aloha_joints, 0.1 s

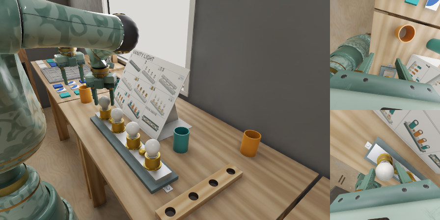R joints 85 -8 -110 78 -120 84 13, 384 99 905, 1 0 -100, 78 -62 1, 56. L joints 101 68 -123 131 96 -81 -2, 327 295 950, 1 0 -100, 100 -1 1, 61. Torso joints 391. Base. Camera 105 -676 1298, 54 70 -48, 80 -60 2
[1.770, 1.193, -2.148, 2.287, 1.676, -1.407, -0.041, 0.55, 1.488, -0.140, -1.912, 1.369, -2.103, 1.460, 0.235, 0.51, 0.391, 0.000, 0.000, 0.000]

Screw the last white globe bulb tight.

[1.770, 1.194, -2.148, 2.286, 1.676, -1.407, -0.042, 0.55, 1.529, -0.160, -1.963, 1.362, -2.023, 1.407, -0.238, 0.51, 0.391, 0.000, 0.000, 0.001]
